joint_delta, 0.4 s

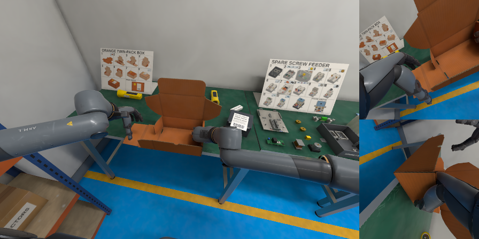R joints 59 58 -84 117 20 -37 4, 571 -29 838, 66 -12 -74, 9 99 -9, 9, tips 15 34 123, 25 60 124, 6 60 124, -14 59 120. L joints 5 95 -15 137 58 -53 65, 499 271 931, -1 -15 -99, -100 -3 2, 91, tips 17 7 124, 28 -100 125, 6 -101 124, -17 -101 121. Torso joints 593. Base. Head 9 43. Camera 132 13 1353, 72 12 -68, 16 -99 0

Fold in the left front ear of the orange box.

R499500500500499500500518t501490500i501509500m500508500r499509500 Lt500500500i500500500m500500500r500500500 B500500500 E501500
